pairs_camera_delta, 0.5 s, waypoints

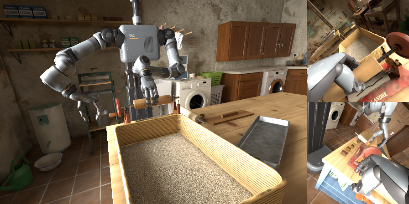R -291 69 659, 7 96 27, 93 -16 33, 34, tips 17 22 124, 26 72 125, 6 72 125, -15 72 121. L -28 1 721, 6 96 28, -34 -25 91, 40, tips 16 -19 124, 26 -75 125, 6 -75 124, -15 -75 121. Base. Camera 1163, -6 -96 -28

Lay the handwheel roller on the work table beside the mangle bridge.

R: position x=+0 y=+0 z=+0 grip=+1 thumb thumb_x=+0 thumb_y=+0 thumb_z=+0 index index_x=+1 index_y=+0 index_z=+0 ring ring_x=+0 ring_y=+0 ring_z=+0 | L: position x=+21 y=-89 z=-27 rotation rx=-0.4 ry=+0.0 rz=+0.2 grip=-15 thumb thumb_x=+6 thumb_y=-49 thumb_z=-21 index index_x=-2 index_y=+29 index_z=-9 middle middle_x=+0 middle_y=+17 middle_z=-5 ring ring_x=+1 ring_y=+7 ring_z=-1 | base forward=+0 left=+0 turn_left=+0.0
